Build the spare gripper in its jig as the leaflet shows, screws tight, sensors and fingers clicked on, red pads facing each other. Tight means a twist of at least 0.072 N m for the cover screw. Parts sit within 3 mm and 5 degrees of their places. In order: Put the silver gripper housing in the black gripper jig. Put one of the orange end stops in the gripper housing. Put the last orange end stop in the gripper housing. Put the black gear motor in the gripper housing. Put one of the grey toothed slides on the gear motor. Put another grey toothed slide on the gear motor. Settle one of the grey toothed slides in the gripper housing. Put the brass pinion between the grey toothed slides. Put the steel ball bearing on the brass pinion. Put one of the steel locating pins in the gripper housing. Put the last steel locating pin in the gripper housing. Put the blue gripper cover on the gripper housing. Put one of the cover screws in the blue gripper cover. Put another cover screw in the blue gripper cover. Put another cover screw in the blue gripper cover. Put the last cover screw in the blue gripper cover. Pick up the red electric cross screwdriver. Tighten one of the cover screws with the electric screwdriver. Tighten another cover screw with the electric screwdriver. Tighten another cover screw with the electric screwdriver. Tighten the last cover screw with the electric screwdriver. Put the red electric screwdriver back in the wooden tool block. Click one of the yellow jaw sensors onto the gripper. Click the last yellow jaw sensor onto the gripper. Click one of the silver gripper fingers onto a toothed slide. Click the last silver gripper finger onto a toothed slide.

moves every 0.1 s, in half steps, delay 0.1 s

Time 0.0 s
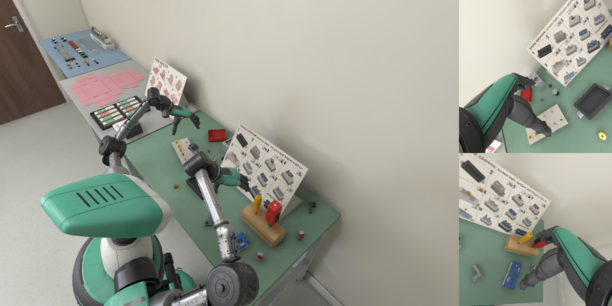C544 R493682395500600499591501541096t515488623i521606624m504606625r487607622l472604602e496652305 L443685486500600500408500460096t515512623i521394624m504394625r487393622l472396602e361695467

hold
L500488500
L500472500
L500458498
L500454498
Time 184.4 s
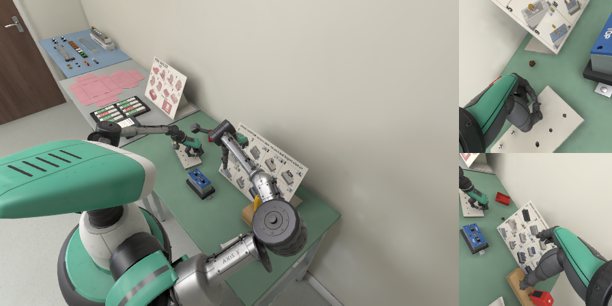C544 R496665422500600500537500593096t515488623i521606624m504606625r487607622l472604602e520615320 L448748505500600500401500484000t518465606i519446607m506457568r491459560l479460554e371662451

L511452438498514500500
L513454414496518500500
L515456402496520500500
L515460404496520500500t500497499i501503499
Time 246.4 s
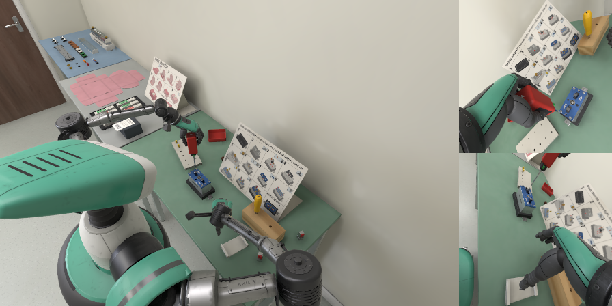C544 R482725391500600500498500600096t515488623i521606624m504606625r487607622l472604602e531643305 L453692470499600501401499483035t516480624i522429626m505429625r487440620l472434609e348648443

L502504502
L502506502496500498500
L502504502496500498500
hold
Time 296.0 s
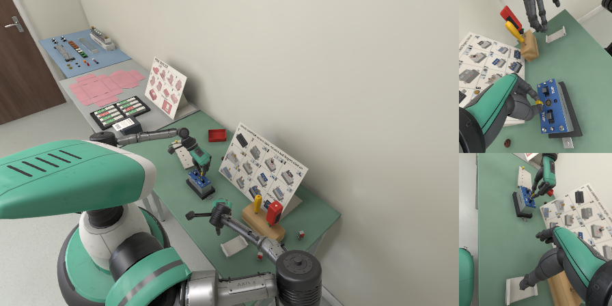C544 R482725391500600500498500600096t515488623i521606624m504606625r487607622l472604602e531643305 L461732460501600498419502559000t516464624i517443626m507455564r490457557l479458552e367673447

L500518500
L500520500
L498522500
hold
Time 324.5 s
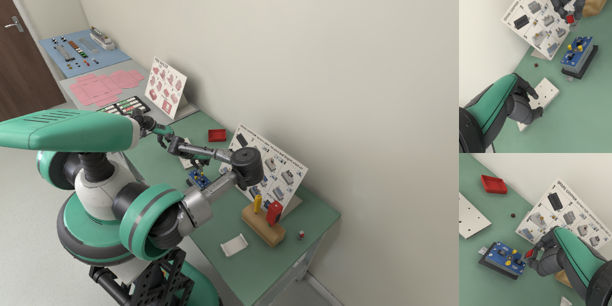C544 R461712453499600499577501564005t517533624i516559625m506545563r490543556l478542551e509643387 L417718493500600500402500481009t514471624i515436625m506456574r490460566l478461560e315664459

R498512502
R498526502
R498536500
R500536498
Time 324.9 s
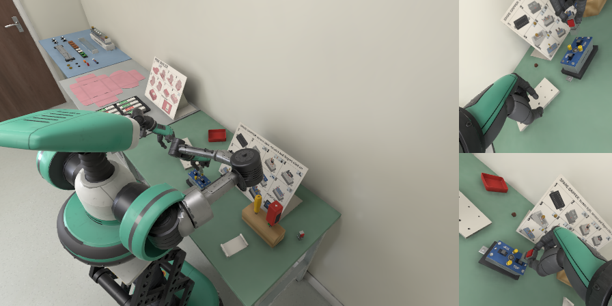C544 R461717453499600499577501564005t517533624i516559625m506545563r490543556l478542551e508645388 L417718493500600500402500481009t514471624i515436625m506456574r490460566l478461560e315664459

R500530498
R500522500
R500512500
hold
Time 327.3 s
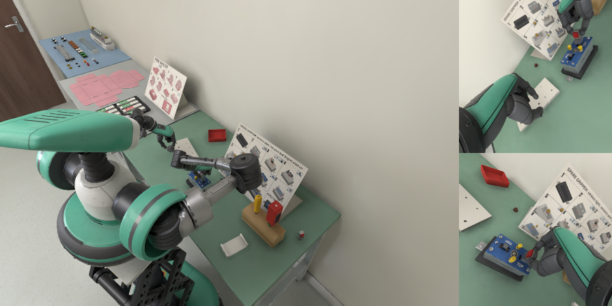C544 R462727451502600501576498565005t516533624i516559625m506545563r490543556l478542551e508650388 L417718493500600500402500481009t514471624i515436625m506456574r490460566l478461560e315664459

R500508500
R500506500
R500498500
hold
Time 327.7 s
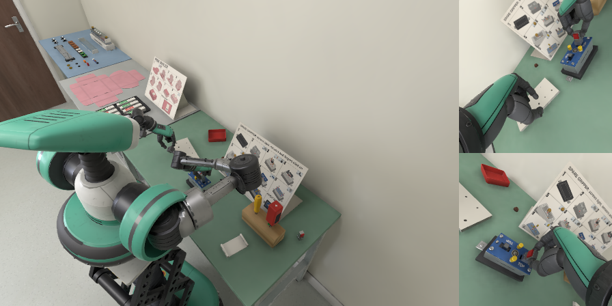C544 R462728451502600502576498565005t515533624i516559625m506545563r490543556l478542551e508650388 L417718493500600500402500481009t514471624i515436625m506456574r490460566l478461560e315664459

hold
R500500500
hold
hold
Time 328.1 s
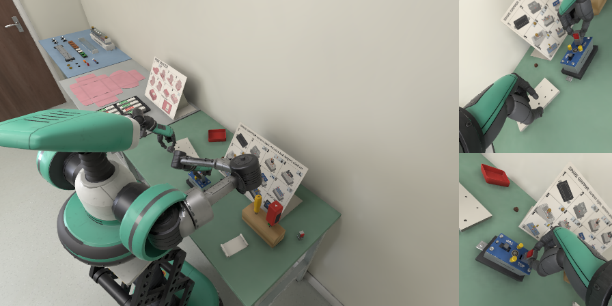C544 R462728452502600501576498565005t515533624i516559625m506545563r490543556l478542551e508650388 L417718493500600500402500481009t514471624i515436625m506456574r490460566l478461560e315664459

hold
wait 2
R500504500t504529488
R500510500
R500514498
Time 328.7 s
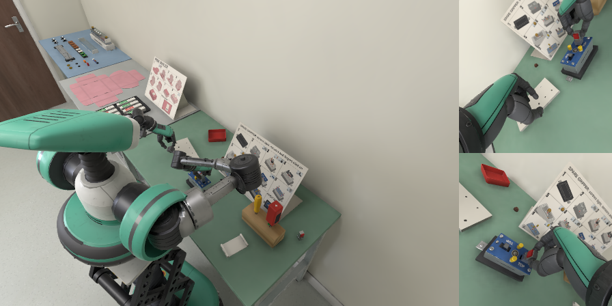C544 R462728452502600502576498565005t515533624i516559625m506545563r490543556l478542551e508651388 L417718493500600500402500481009t514471624i515436625m506456574r490460566l478461560e315664459

R500518498
R500520500
R500522500
hold
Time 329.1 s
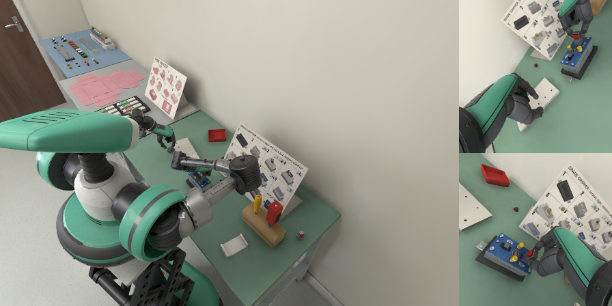C544 R462729452502600502576497565005t515533624i516559625m506545563r490543556l478542551e507651389 L417718493500600501402500481009t514471624i515436625m506456574r490460566l478461560e315664459

hold
R500512500
R500504498
R500500500
R500496500
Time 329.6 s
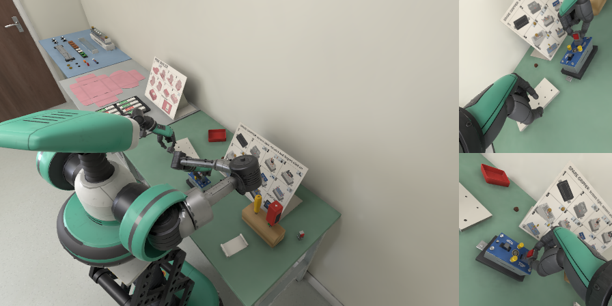C544 R462729452502600501576498565005t515533624i516559625m506545563r490543556l478542551e508651388 L417718493500600500402500481009t514471624i515436625m506456574r490460566l478461560e315664459

R500494500
hold
hold
hold
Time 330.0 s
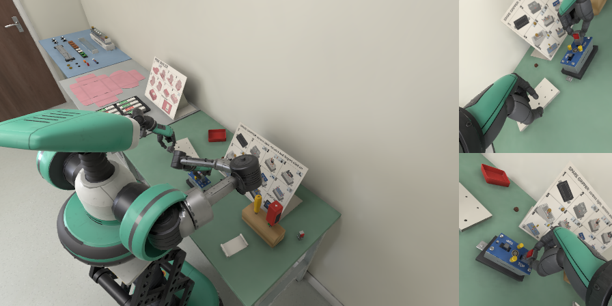C544 R462728452502600501576498565005t516533624i516559625m506545563r490543556l478542551e508651388 L417718493500600500402500481009t514471624i515436625m506456574r490460566l478461560e315664459

hold
Rt501515495i502485494
Rt501500500i500499500
R500498498t500499500i500501500
Rt500499500i500502500
Rt500499500i500502500
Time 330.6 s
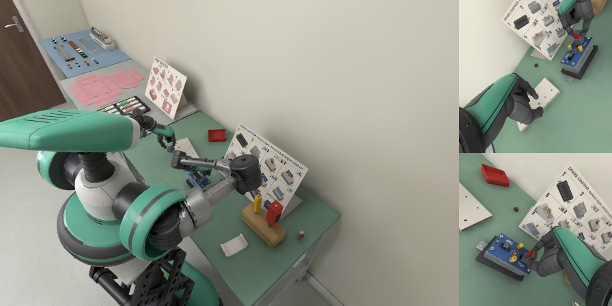C544 R462728451502600501576498565008t516530624i516561625m506545563r490543556l478542551e508651388 L417718493500600500402500481009t514471624i515436625m506456574r490460566l478461560e315664459

R500498500t500498500i500502500
Rt500495500i500505500m500498503r500500503l500499503
Rm500499504r500499503
Rt499498500i499504500m500499508r500498507l501498506
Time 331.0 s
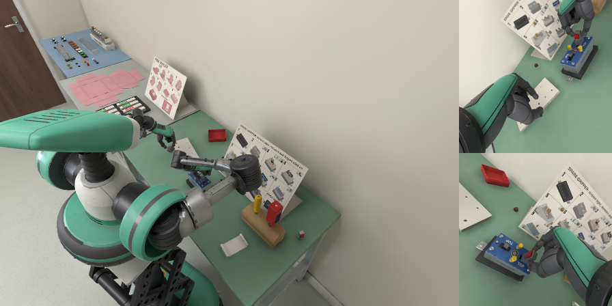C544 R462728451502600501576498565013t516527624i516565625m506544564r490542557l478541552e508651388 L417718493500600500402500481009t514471624i515436625m506456574r490460566l478461560e315664459

Rm500501505r500499504l500499503
R500488500m500500503l500500503
R500468500m500500502r500500502l500500502
R512450498500496500500t500499500i500501500m500500502e514466484
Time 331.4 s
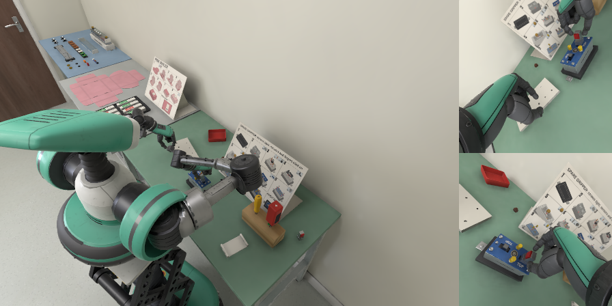C544 R462726452502600501576498565015t515526624i515568625m506544570r490541562l478540557e508650388 L417718493500600500402500481009t514471624i515436625m506456574r490460566l478461560e315664459

R532436494500492500500m500500502r500500502
R564438487498486500500m500500502r500500502l501500501
R594450481498478500500m500500502
R612460479500472500500m500500502e557472381
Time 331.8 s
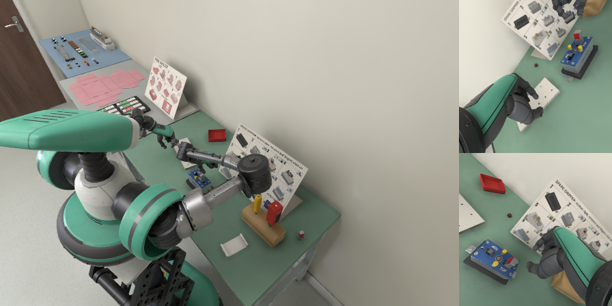C544 R471714450502600501571498571017t515525624i515569625m507543573r490541565l478540558e514643380 L417718493500600500402500481009t514471624i515436625m506456574r490460566l478461560e315664459

R618462479500472500500r500499501l500499501e545478376
R616466477500472502500e531488378
R616472475500472500500e521496382
R616482471500472500500
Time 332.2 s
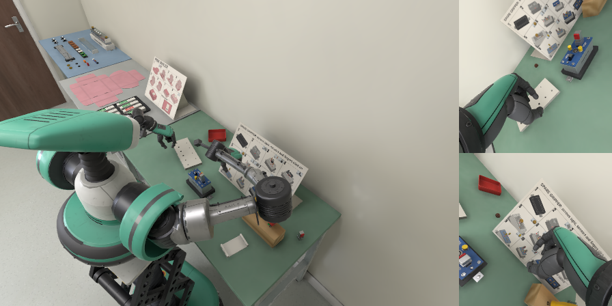C544 R500706444501600501552498586017t515525624i515569625m507543574r490540566l478539560e525638348 L417718493500600500402500481009t514471624i515436625m506456574r490460566l478461560e315664459

R618488467498472500500
R618496459498472500500
R612498449500472500500
R603500435500470500500
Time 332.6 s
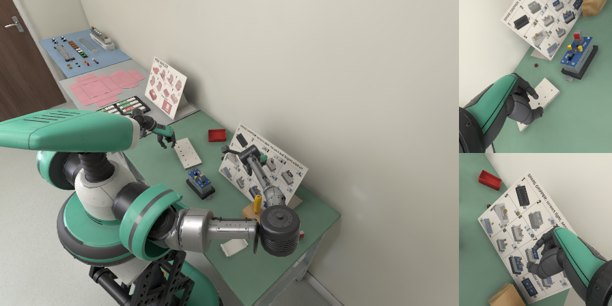C544 R521704437500600501535499593017t515525624i515569625m507543574r490540566l478539560e525641333 L417718493500600500402500481009t514471624i515436625m506456574r490460566l478461560e315664459

R595502423500470500500
R589512417500472498500
R583528417500470498500
R575546417498470500500
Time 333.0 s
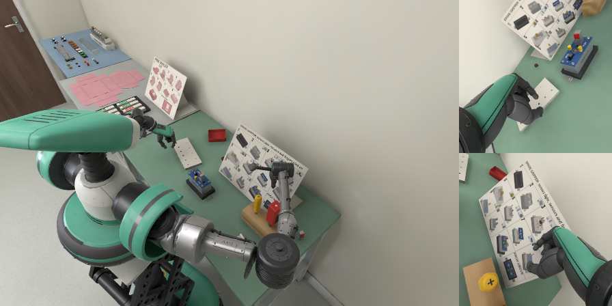C544 R544707418500600501512499599017t515525624i515569625m507543574r490540566l478539560e520646314 L417718493500600500402500481009t514471624i515436625m506456574r490460566l478461560e315664459

R567562421498470500500
R563570425498470500500
R561572425500472498500
R555570429500474498500
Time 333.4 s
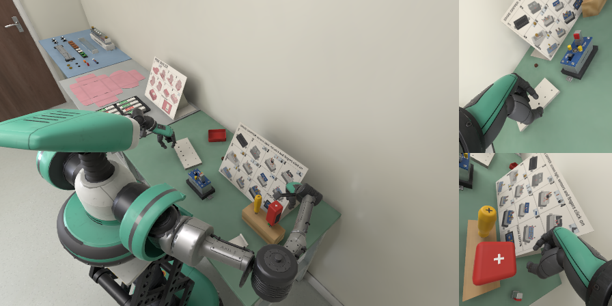C544 R558721402500600500491500600017t515525624i515569625m507543574r490540566l478539560e519649311 L417718493500600500402500481009t514471624i515436625m506456574r490460566l478461560e315664459

R551564435498476500500
R543556448498478500500e512504530
R532550460500484498500
R522542476500490498500
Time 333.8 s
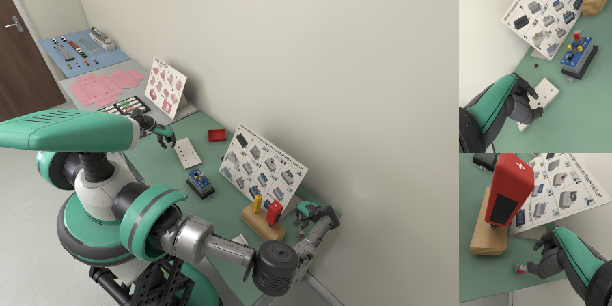C544 R567734390500600500476500597017t515525624i515569625m507543574r490540566l478539560e521651316 L417718493500600501402500481009t514471624i515436625m506456574r490460566l478461560e315664459

R510538486
R502524496500498500500
R500510500
hold
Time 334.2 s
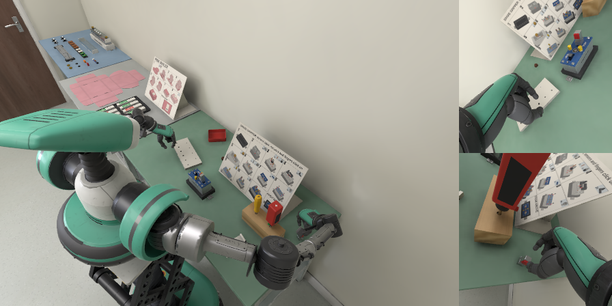C544 R569740388500600500474500596017t515525624i515569625m507543574r490540566l478539560e522653319 L417718493500600500402500481009t514471624i515436625m506456574r490460566l478461560e315664459

hold
hold
hold
R502506498500494498500
R506514496500488498500
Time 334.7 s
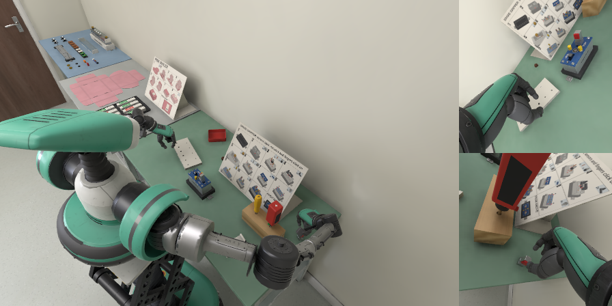C544 R569740388500600500472500596017t515525624i515569625m507543574r490540566l478539560e522653319 L417718493500600500402500481009t514471624i515436625m506456574r490460566l478461560e315664459

R504518496500490500500
R500520498
R500522500
R500522500
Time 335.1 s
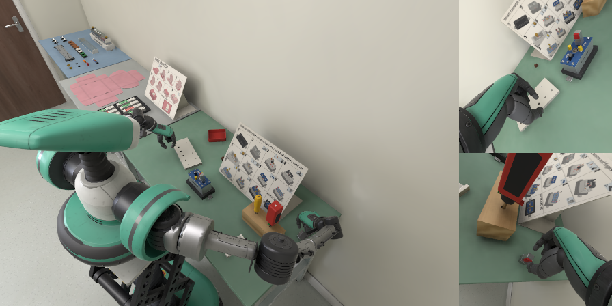C544 R569744387500600500468500595017t515525624i515569625m507543574r490540566l478539560e523654322 L417718493500600500402500481009t514471624i515436625m506456574r490460566l478461560e315664459

R500518500
R500512500t500502500i500497500
R500506500t500505500i500495500
Ri500495500
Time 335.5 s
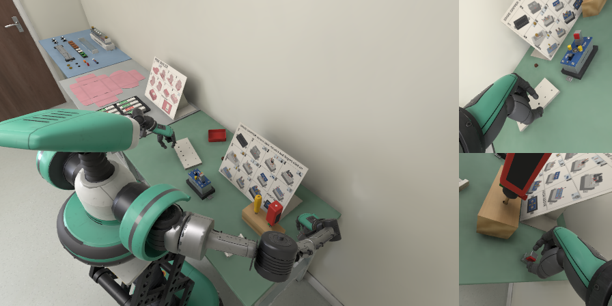C544 R569748388500600500468500595014t515527624i515567626m507543574r490540566l478539560e523656324 L417718493500600500402500481009t514471624i515436625m506456574r490460566l478461560e315664459

Rt500504500i500494500
Rt500504500i500494500
Rt500504500i500494500
Rt500499500
